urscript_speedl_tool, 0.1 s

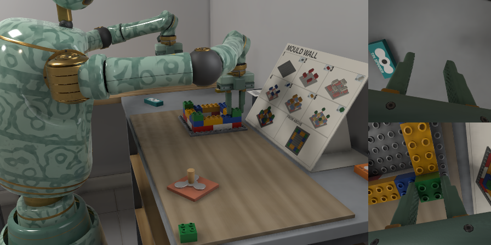R 154 385 1171, 0 100 0, 97 0 22, 30. L -72 343 1593, 1 100 -1, 97 -1 22, 41. Base. Camera 459, -1 34 94, 100 3 0

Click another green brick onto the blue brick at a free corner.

speedl(in_tool([0.000, 0.000, 0.000, 0.00, 0.00, 0.00]), a=5) # right
rq_move(252) # right
speedl(in_tool([0.000, 0.000, 0.000, 0.00, 0.00, 0.00]), a=5) # left
rq_move(159) # left
set_base([0.000, 0.000, 0.00])
